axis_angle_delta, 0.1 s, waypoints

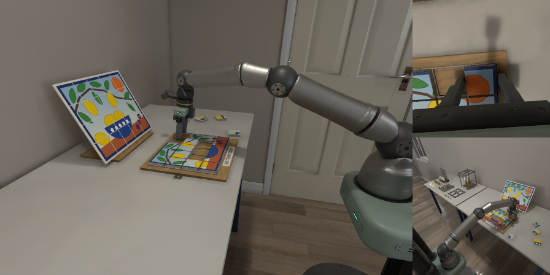R 761 -137 29, 11 0 -99, 0 -100 0, 60. Base. Camera 445 789 415, 20 -90 -38, -97 -23 2

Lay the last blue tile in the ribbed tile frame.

position: 0.0 0.0 0.3; rotation: -0.99 -0.11 0.09 0.1
base: -0.1 0.0 0.0
